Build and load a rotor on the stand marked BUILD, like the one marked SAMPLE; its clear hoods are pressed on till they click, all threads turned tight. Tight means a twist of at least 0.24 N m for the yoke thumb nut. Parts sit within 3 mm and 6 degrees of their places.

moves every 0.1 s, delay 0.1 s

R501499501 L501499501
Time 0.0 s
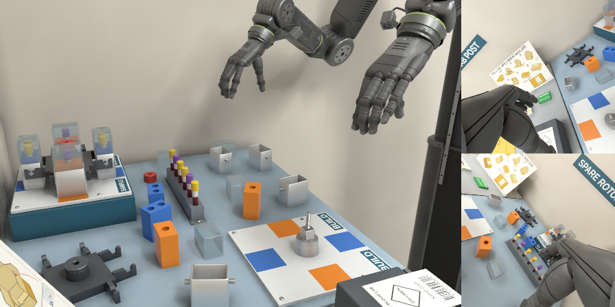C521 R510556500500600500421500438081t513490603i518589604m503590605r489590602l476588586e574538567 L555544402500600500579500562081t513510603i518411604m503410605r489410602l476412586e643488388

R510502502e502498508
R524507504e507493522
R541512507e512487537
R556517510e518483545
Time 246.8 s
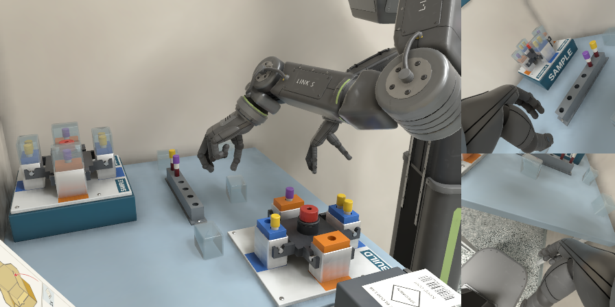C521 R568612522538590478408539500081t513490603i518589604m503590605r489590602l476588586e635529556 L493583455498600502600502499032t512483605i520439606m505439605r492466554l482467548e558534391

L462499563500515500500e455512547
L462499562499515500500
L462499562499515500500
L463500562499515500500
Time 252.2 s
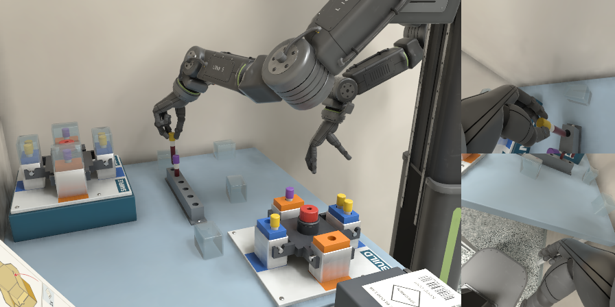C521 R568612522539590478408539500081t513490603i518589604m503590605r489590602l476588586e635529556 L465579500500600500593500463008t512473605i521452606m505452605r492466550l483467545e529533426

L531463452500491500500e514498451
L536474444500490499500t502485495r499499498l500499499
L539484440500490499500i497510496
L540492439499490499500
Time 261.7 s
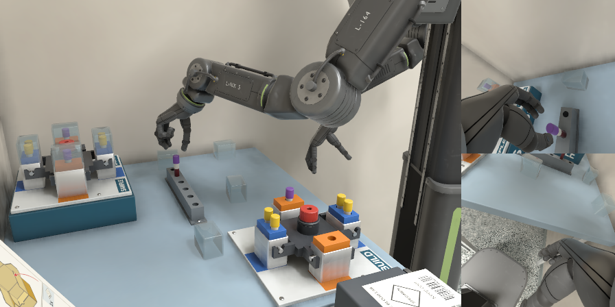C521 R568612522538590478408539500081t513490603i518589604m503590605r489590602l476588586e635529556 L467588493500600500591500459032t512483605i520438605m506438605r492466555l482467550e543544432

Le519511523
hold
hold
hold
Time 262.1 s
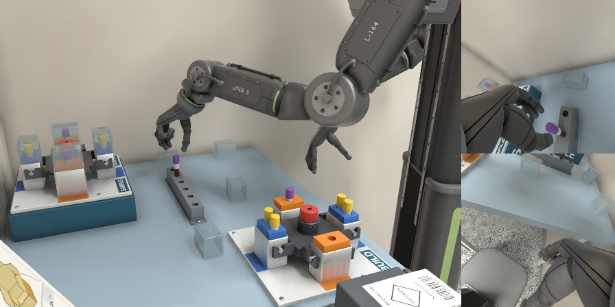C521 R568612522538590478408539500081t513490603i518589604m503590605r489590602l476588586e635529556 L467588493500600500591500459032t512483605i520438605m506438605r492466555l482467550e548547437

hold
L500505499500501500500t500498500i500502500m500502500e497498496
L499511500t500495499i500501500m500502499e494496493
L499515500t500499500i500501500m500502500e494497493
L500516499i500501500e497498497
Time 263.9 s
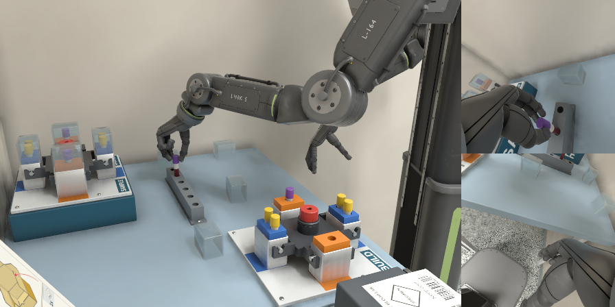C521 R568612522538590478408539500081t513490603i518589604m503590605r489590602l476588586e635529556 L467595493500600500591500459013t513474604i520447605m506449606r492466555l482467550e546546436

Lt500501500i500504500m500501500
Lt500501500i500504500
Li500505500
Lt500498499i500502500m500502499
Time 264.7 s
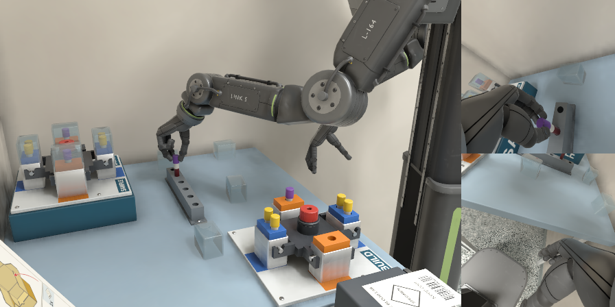C521 R568612522538590478408539500081t513490603i518589604m503590605r489590602l476588586e635529556 L467595493500600500591500459010t513473604i520451605m505451605r492466553l482467548e546546436

L501486499t501490498i499505499m500505498r500500498l501499498e497499494
L501473498t500490497r500500498e492496486
L506462494500501500500i499506498m500506497r500500498l500500498e490494476
L512457487500502500500r500500498l500500498e491491465
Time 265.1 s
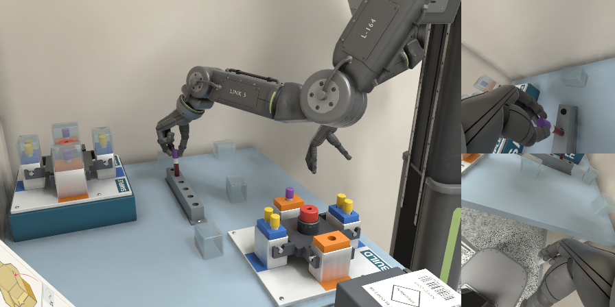C521 R568612522538590478408539500081t513490603i518589604m503590605r489590602l476588586e635529556 L467588492500600500591500459009t513473604i520451605m505451605r492466551l482466546e544545432

L524462473500503500500t501489496i499507497r500500498e503494454
L534470460500504500500t501487496m500507497r500500498l500500498
L543481451500505499500t501485495r500499498
L546488447500505499500l500499498
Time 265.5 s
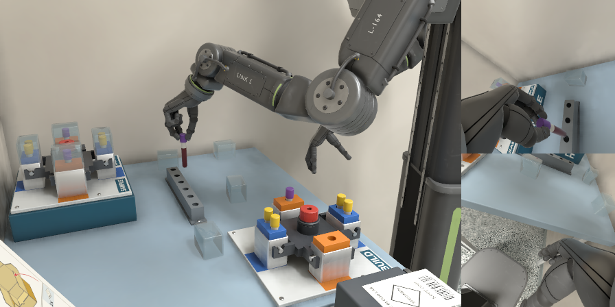C521 R568612522539590478408540500081t513490603i518589604m503590605r489590602l476588586e635529556 L476577481499600500589501455009t513473604i520452605m506452605r492466548l482466544e548543416

L548493446500505499500i498507498
L547495446500505500500r499499499
L547496446500505499500
L547496446500504499500
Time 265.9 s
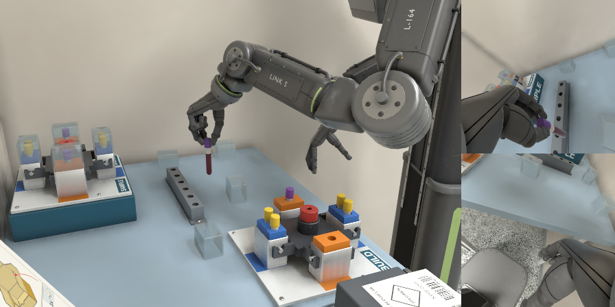C521 R568612522538590478408539500081t513490603i518589604m503590605r489590602l476588586e635529556 L492575464499600500587501450009t512473604i520452605m506451605r491465547l482465543e562539396

L547496445500504499500
L547495445499504500500
L547495445499505500500
L547495446499505500500
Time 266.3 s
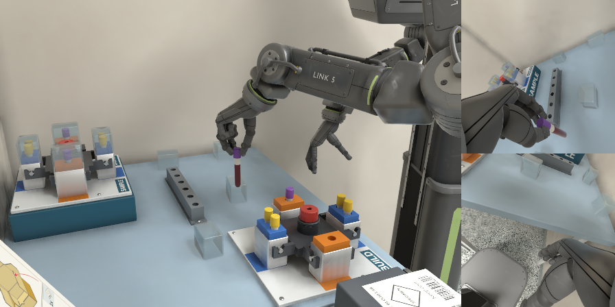C521 R568612522538590478408539500081t513490603i518589604m503590605r489590602l476588586e635529556 L507574445499600500585501447009t512473604i520452605m506451605r491464547l482465543e577524377

L547495446500505499500
L545495447500504499500e504396458
L538495456499504500500e478395469
L530496468500504500500e452402484
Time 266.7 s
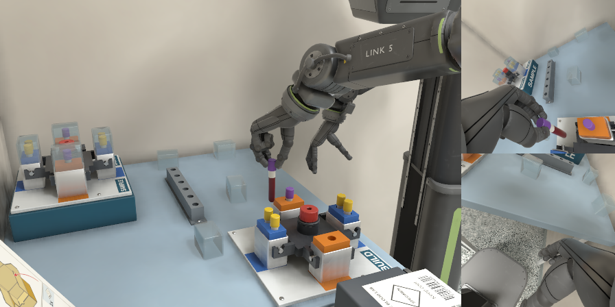C521 R569612522538590478408539500081t513490603i518589604m503590605r489590602l476588586e635529556 L522572426498600499583501444009t512473604i520452605m506451605r491464547l482465543e581492362

L526497477501505499500
L527498476501505498500t501488497i499506498r500499500
L532497465500504498500t501490497m499506497
L538499457500503499500t501488496m499507497
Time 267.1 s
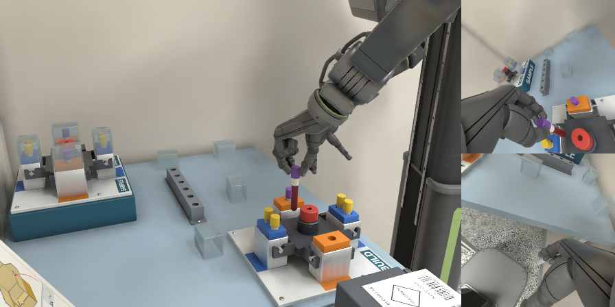C521 R568612522539590478408540500081t513490603i518589604m503590605r489590602l476588586e635529556 L530572418499600500579501439009t512473604i520452605m505451605r491464547l482465543e570470361

L537503458500502499500t501486496e518474502
L531508466500502499500t501485495i499507497
L520511479
L510510490
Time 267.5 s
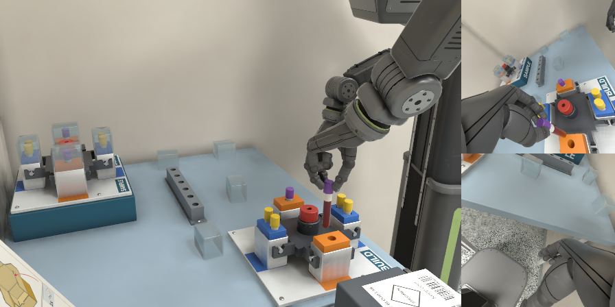C521 R569612522538590478408539500081t513490603i518589604m503590605r489590602l476588586e635529556 L541574406499600500578501437008t512473604i520452605m505451605r491464547l482465543e575464361

L503507497499501499500t501490497i498505498m500505497
hold
hold
Lt501490497
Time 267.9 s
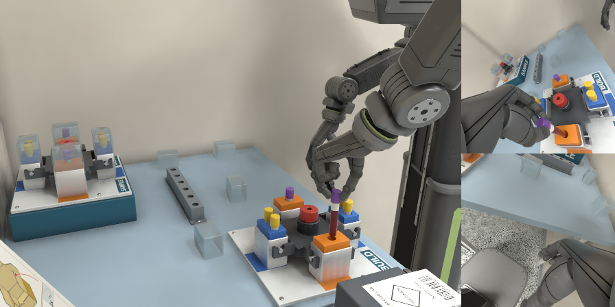C521 R568612522538590478408539500081t513490603i518589604m503590605r489590602l476588586e635529556 L542575405500600500577500437009t512473604i520451605m505451605r491464547l482465543e575465361

hold
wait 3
L499499502
L499499503
hold
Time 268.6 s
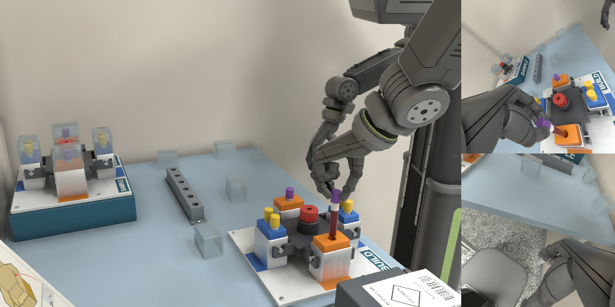C521 R568612522538590478408539500081t513490603i518589604m503590605r489590602l476588586e635529556 L542575405500600499577500437009t512473604i519451605m505451605r491464547l482465543e575465361

hold
hold
hold
L500500500501500500500
L500501500502500501500
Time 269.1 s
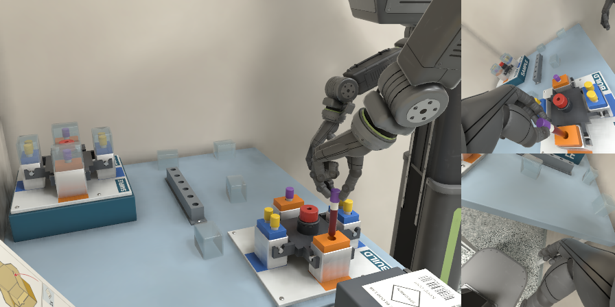C521 R568612522538590478408539500081t513490603i518589604m503590605r489590602l476588586e635529556 L542575405500600500577500437009t512473604i519451605m505451605r491464547l482465543e575465361

L500502500
L500503500
L500504501
L500507501
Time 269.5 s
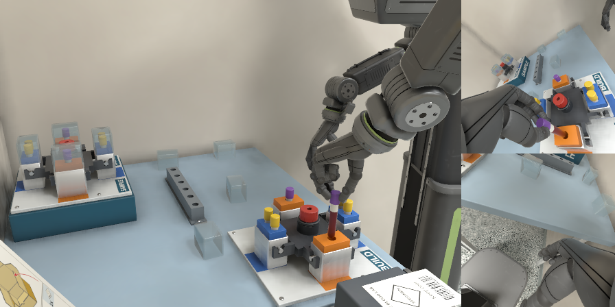C521 R568612522538590478408539500081t513490603i518589604m503590605r489590602l476588586e635529556 L542576405499600501577502437009t512473604i519451605m505451605r491464547l482465543e576466361

L500512501
L500517501
L500521501
L500523501
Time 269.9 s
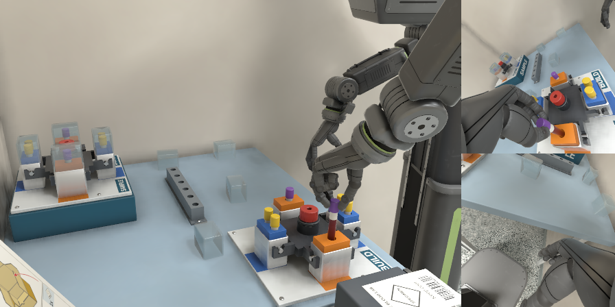C521 R568612522538590478408539500081t513490603i518589604m503590605r489590602l476588586e635529556 L542581405499600502577502437009t512473604i519451605m505451605r491464547l482465543e576472360

L500524501
L500523500
L500519501
L500513501
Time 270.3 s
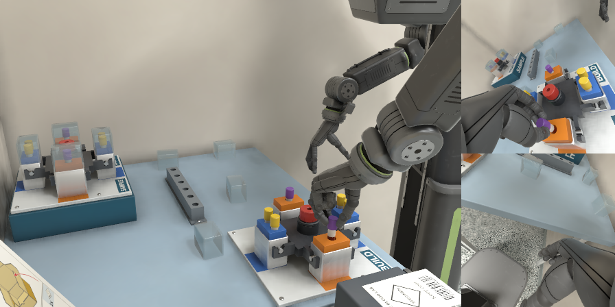C521 R568612522538590478408539500081t513490603i518589604m503590605r489590602l476588586e635529556 L542589405499600502577502437009t512473604i519451605m505451605r491464547l482465543e577480360

L500507501
hold
hold
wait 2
Lt500492498i500504499m500504499
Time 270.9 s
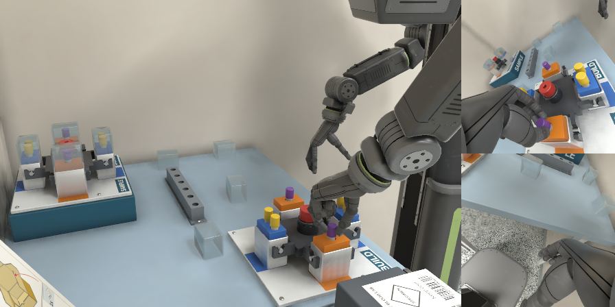C521 R568612522538590478408539500081t513490603i518589604m503590605r489590602l476588586e635529556 L542591405499600501577502437009t512473604i519451605m505451605r491464547l482465543e577482360

Lt500497500i500501500m500501500
L500499501t500501500i500499500m500499500
L500497501t500501500i499499500
L500489501t500502500i500498500m500498500
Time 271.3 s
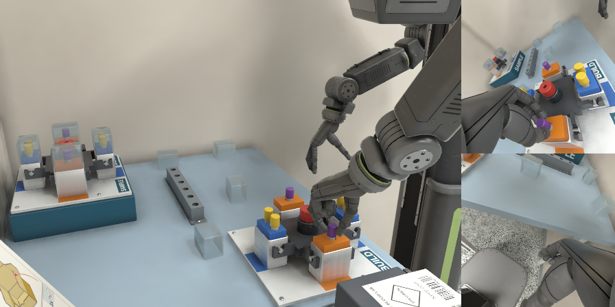C521 R568612522538590478408539500081t513490603i518589604m503590605r489590602l476588586e635529556 L542591405499600501577502437012t512475605i520450605m505450605r491464547l482465543e577481360

L500479501t500502500i500497500m500498500
L500474501t500505500i500494500m500493500r500501501l500500501
L500474501t500506500i500492500m500492500r500500503l501502502
L500480501i500493500m500493500r500501504l500502504
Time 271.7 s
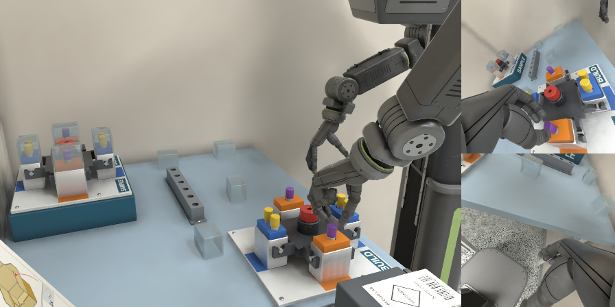C521 R568612522538590478408539500081t513490603i518589604m503590605r489590602l476588586e635529556 L542584405499600501577501437022t512479605i520444605m505444605r491464548l482466544e576474360

L500486501l500501503
L500492501t501501500r500502504
Ll500500501
Lr500501503l501500501
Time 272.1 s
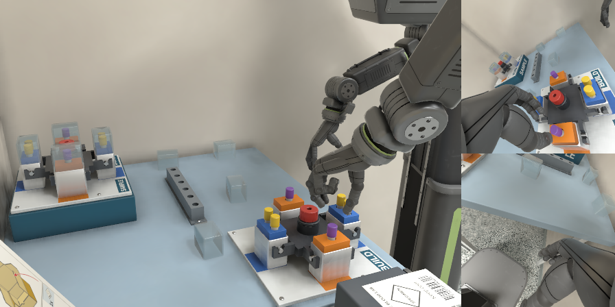C521 R568612522538590478408539500081t513490603i518589604m503590605r489590602l476588586e635529556 L542580405499600501577502437029t513481605i520440605m505440605r491466553l482467547e576470360

Ll501500501
Lr500500502l501500501
Ll500500501
L498499502l500500501
L490498506501498503500l500500501
L476496511502496507500l500500501
L459494518504492513500l500500501
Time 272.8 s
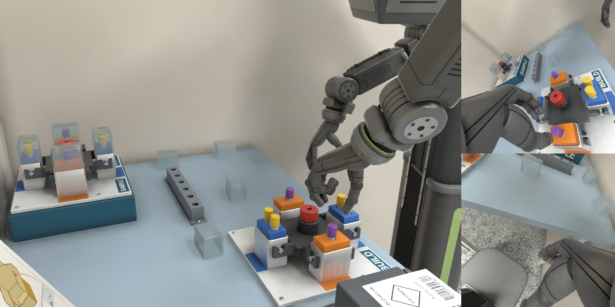C521 R568612522538590478408539500081t513490603i518589604m503590605r489590602l476588586e635529556 L540580406497600502578503437029t513482605i520440605m505440605r491466556l482467549e576471360

L443490522504488517500
L431485523504482520500
L424481520502477520500
L425479515501473517500e499547505
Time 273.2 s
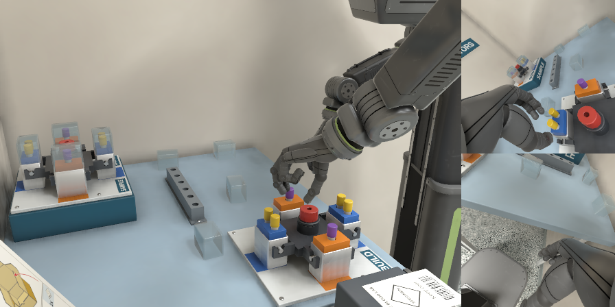C521 R568612522538590478408539500081t513490603i518589604m503590605r489590602l476588586e635529556 L521576412478597505584521450029t513482605i520440605m505440605r491466556l482467550e576482360

L432479509500470511500e499550508
L445483504499470503500e502552511
L460488502500472494500e501551514
L475492504501477487500e503549516
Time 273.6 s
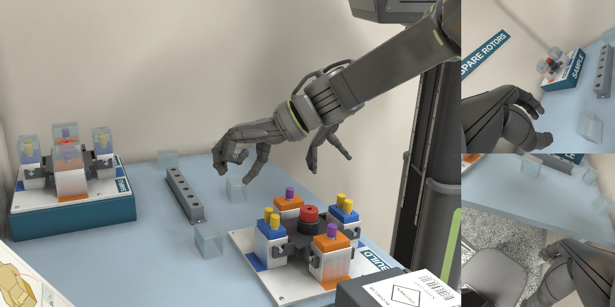C521 R568612522538590478408539500081t513490603i518589604m503590605r489590602l476588586e635529556 L498570414467594495593531479029t513482605i520440605m505440605r491466556l482467550e576498363

L489496508503483482500e503545517
L499497513505489480500e504539516
L505498515506495481500e503532515
L507498515506499485500e503525513
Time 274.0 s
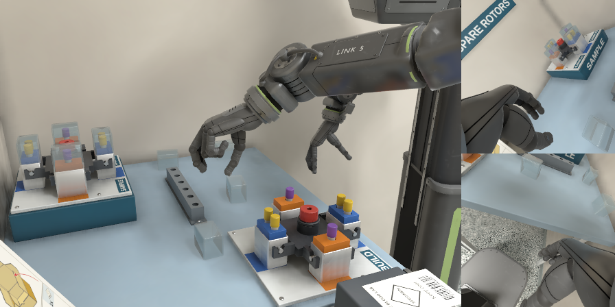C521 R568612522538590478408539500081t513490603i518589604m503590605r489590602l476588586e635529556 L494569417488599495599512499029t513482605i520440605m505440605r491466556l482467550e577512369

L506498511505501489500e502516509
L504498507
hold
hold
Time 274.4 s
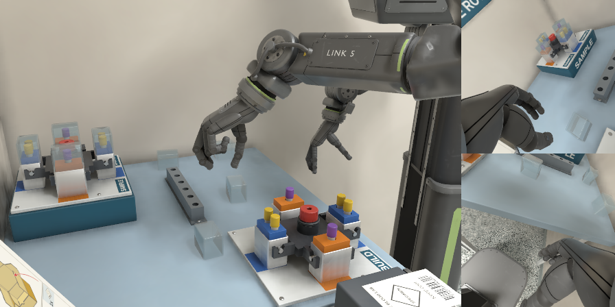C521 R568612522538590478408539500081t513490603i518589604m503590605r489590602l476588586e635529556 L497568420500600500600500499029t513482605i520440605m505440605r491466556l482467550e577516371

hold
L494509505500495500500i500499500m500499500
L488519510500491500500t500506500i500494500m500494500
L484534514500485500500t500512500i500488500m500488500
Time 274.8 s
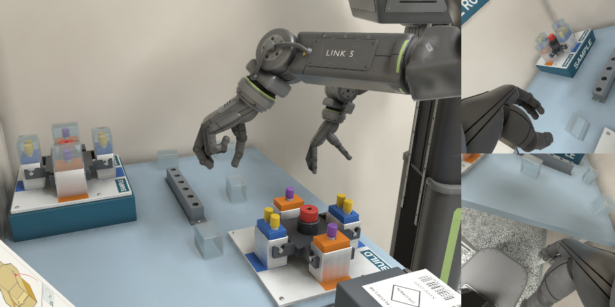C521 R568612522538590478408539500081t513490603i518589604m503590605r489590602l476588586e635529556 L496570421500600500600500501030t513482605i520439605m505440605r491466556l482467550e576520374

L484545514500482500500t500512500i500488500m500488500
L487553512500480500500
L491555509500480500500
L495548506500483501500
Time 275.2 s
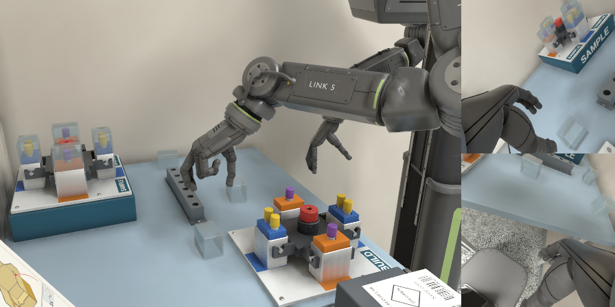C521 R568612522538590478408539500081t513490603i518589604m503590605r489590602l476588586e635529556 L491584425501600501598499522054t513494605i520427605m505427605r491466556l482467550e575535387

L498538503499486501500
L500526501499490501500
L501517501
L501509500500497500500
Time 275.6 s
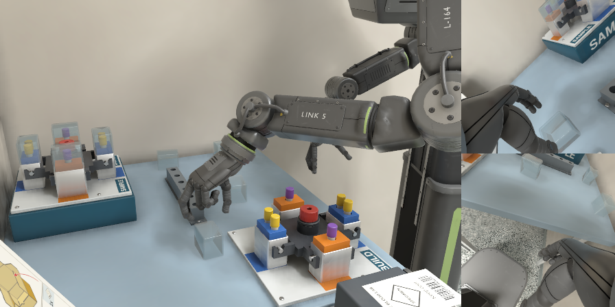C521 R568612522538590478408539500081t513490603i518589604m503590605r489590602l476588586e635529556 L490597426500600500593500536055t513494605i520426605m505427605r491466556l482467550e576541395

hold
L500501500500499500500
hold
hold
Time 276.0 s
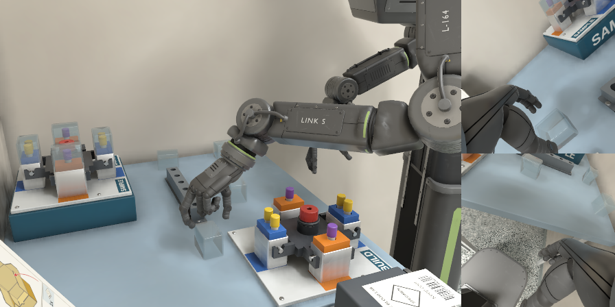C521 R568612522538590478408539500081t513490603i518589604m503590605r489590602l476588586e635529556 L490598426500600500592500538055t513494605i520426605m505427605r491466556l482467550e576541396

hold
hold
hold
L501500500
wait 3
L500506500t500499500i500501500m500501500
L499512499t500494500i500503500m500503500r500500499
L499517500t500499500i500501500m500501500
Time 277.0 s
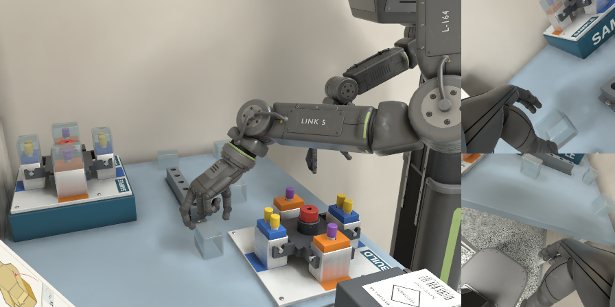C521 R568612522538590478408539500081t513490603i518589604m503590605r489590602l476588586e635529556 L490600426500600500592500538053t513493605i520427605m505428605r491466556l482467550e576542396

L500518500499500500500t500494500i500504500m500504500e497503504
L500514501t500502500i501500500m500499500
L500510500i500499500m500499500
L500506500i500499500
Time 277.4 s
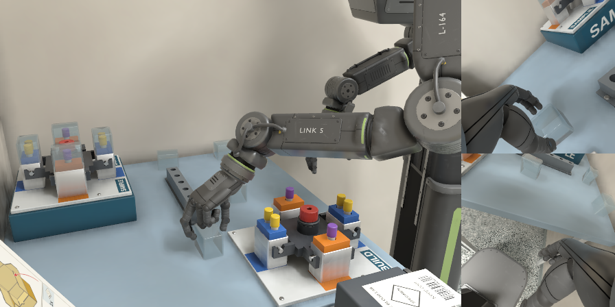C521 R568612522538590478408539500081t513490603i518589604m503590605r489590602l476588586e635529556 L490605425500600500592500538051t513492605i520429605m505429605r491466555l482467550e575543398

Lr500500501
hold
hold
Lt500499500i500503500m500503500
Lt500496500i500505500m500505500
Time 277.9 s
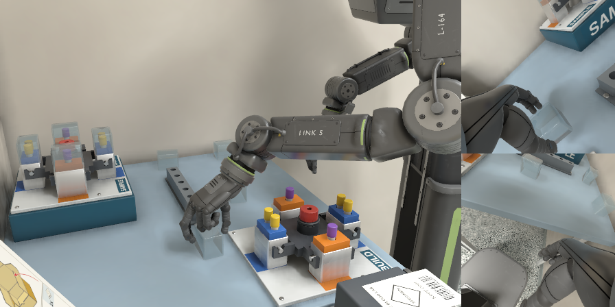C521 R568612522538590478408539500081t513490603i518589604m503590605r489590602l476588586e635529556 L489606425500600500592500538052t513493605i520429605m505429605r491466556l482467550e575543398

Li500505500m500505500
Li500505500m500505500
Lt500497500i500505500m500505500
Lt500496500i500505500m500505500
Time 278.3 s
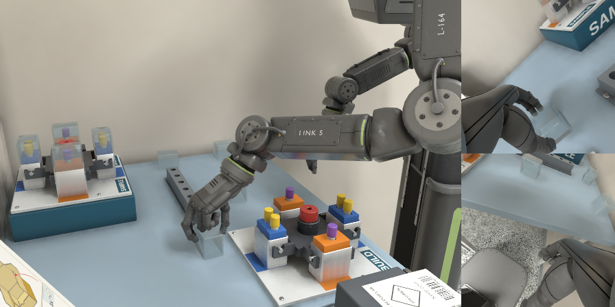C521 R568612522538590478408539500081t513490603i518589604m503590605r489590602l476588586e635529556 L489606425500600500592500538041t513489605i520436605m505435605r491466556l482467550e575543398

Lt500496500i500505500m500505500
Lt500500499i500503500m500505500
Lt500495499m500502499r500500499
Lt501485497i499505498m500504498r500500498l501500499
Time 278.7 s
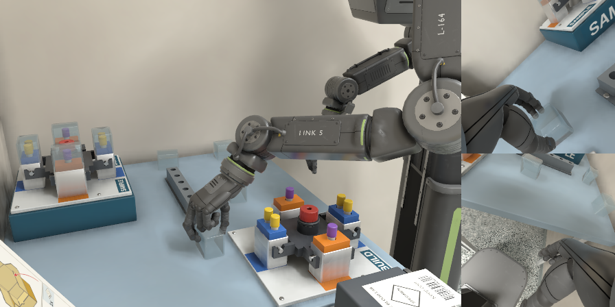C521 R568612522538590478408539500081t513490603i518589604m503590605r489590602l476588586e635529556 L489606425500600500592500538038t513489604i520439606m505439605r491466556l482467550e575543398

Lt502476495i499509498m500508497r500500497l501500498
Lt502476495i499511498m500510497
L501497500i499512498m499511497r500500497l501500498
L502485500i499513497m499512497l501500498
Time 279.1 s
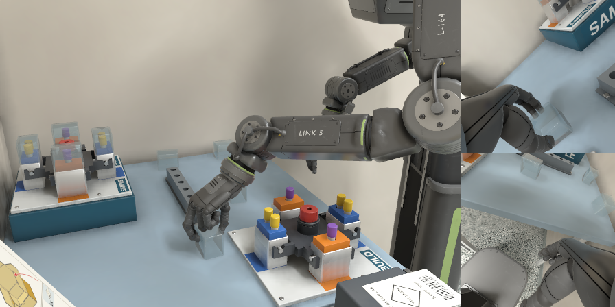C521 R568612522538590478408539500081t513490603i518589604m503590605r489590602l476588586e635529556 L490606425500600500592500538035t513486604i520439605m505438605r492467553l482467548e575543398

L505470499r500500498
L512454496500501500500r500500498l500500498
L522446492
L535445488t501477494m500511496r500500498l500500498
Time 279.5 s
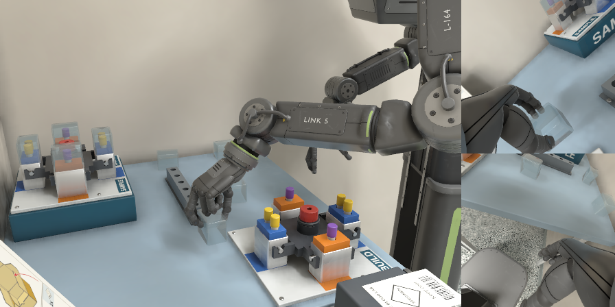C521 R568612522538590478408539500081t513490603i518589604m503590605r489590602l476588586e635529556 L493594424500600500593500538035t513486604i520439605m505439605r492467550l482467545e578539392

L545450485500501500500e531464460
L553459482
L555468481500502500500
L547485485r500499499l500499499
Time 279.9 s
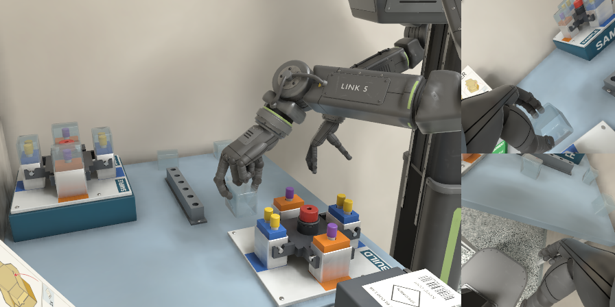C521 R568612522538590478408539500081t513490603i518589604m503590605r489590602l476588586e635529556 L509579418499600500593501537035t512486604i520439605m506439605r492467549l482467544e590526379

L534501490
L520514494
L509520498
L503519500500500499500t502477494r500499499l500499500
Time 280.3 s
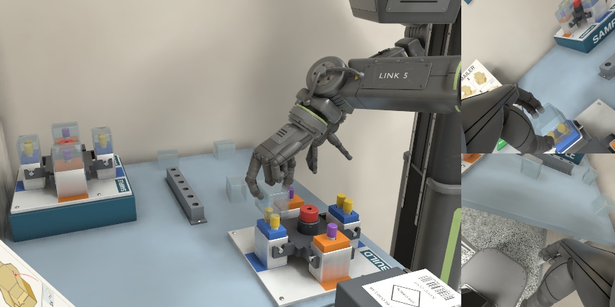C521 R569612522538590478408539500081t513490603i518589604m503590605r489590602l476588586e635529556 L518581415499600500593501536035t512486604i520439605m506439605r492466548l482466543e596520376

L501515500
L500509501
hold
hold
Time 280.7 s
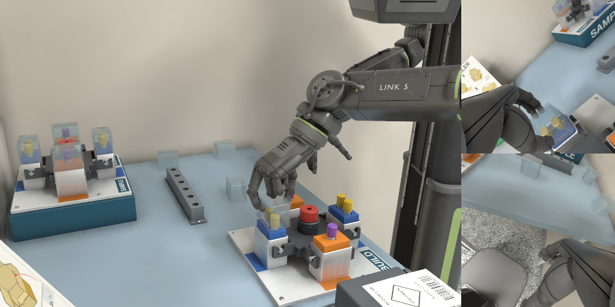C521 R568612522538590478408539500081t513490603i518589604m503590605r489590602l476588586e635529556 L518585415500600500593500536035t513486604i520439605m506439605r492465547l482465543e597522377

Lt503477495r499499499
hold
hold
L499500500500500501500
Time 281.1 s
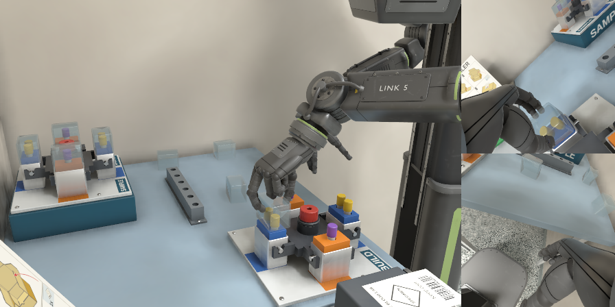C521 R568612522538590478408539500081t513490603i518589604m503590605r489590602l476588586e635529556 L518585415500600500593500536035t513487604i520439605m506439605r491464547l482465543e597522378

L499501501499499501500
L499501501499499502500
hold
L499501501499499501500
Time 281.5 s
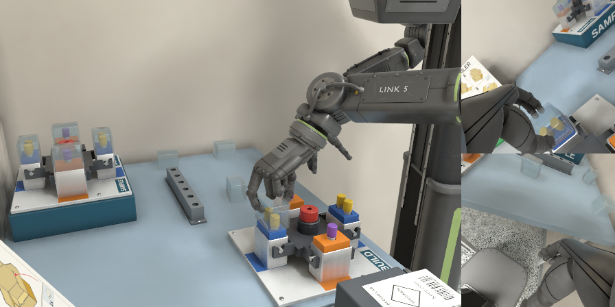C521 R568612522538590478408539500081t513490603i518589604m503590605r489590602l476588586e635529556 L517586415498600499593502537035t513487604i520439605m506439605r491464547l482465543e597523378

L499502501
L499504501
L500506501
L500507500
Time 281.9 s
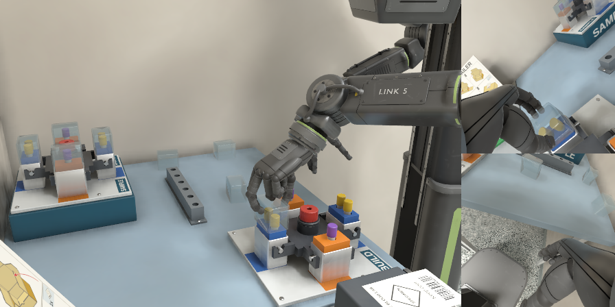C521 R568612522538590478408539500081t513490603i518589604m503590605r489590602l476588586e635529556 L517587415498600498593502537035t513486604i520439605m506439605r491464547l482465543e598524379

L501507500
L501509500
L501510500
hold
